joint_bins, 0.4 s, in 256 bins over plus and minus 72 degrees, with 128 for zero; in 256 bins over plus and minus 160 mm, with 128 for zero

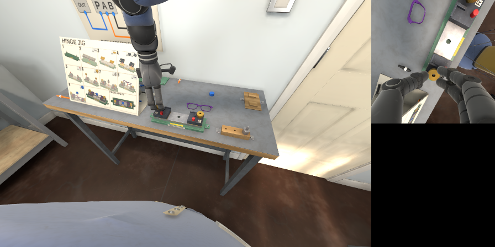R joints 130 -8 -99 107 -63 33 2, 476 301 83, 0 0 -100, -89 -46 0, 18, tips 0 -22 176, 15 18 178, -15 18 178. Torso joints 463. Base. Camera 127 29 426, 61 25 -75, 38 -93 0

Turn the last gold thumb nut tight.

121 129 135 127 117 124 200 4 128 128 128 128 129 128 128 129 128 128 128 128 128
